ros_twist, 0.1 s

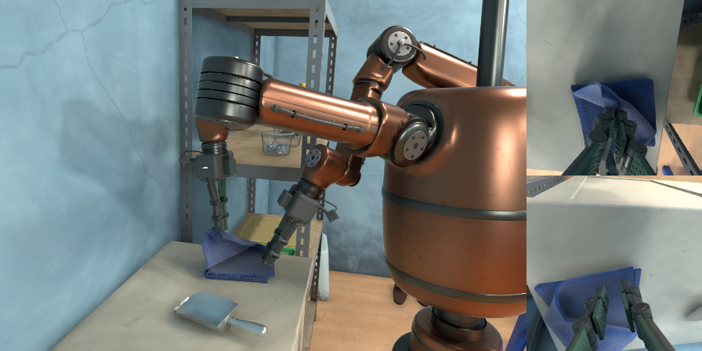R 280 393 851, 21 40 -89, -89 46 0, 20. L 394 471 912, -13 -4 -99, 52 -85 -3, 4. Camera -505 946 1296, 81 -54 -24, -55 -84 4

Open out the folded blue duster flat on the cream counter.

right_twist: {linear: {x: -0.004, y: 0.004, z: -0.032}, angular: {x: -0.01, y: 0.00, z: -0.03}}
right_gripper: {position: 0.020}
left_twist: {linear: {x: 0.000, y: 0.000, z: 0.000}, angular: {x: 0.00, y: 0.00, z: 0.00}}
left_gripper: {position: 0.006}
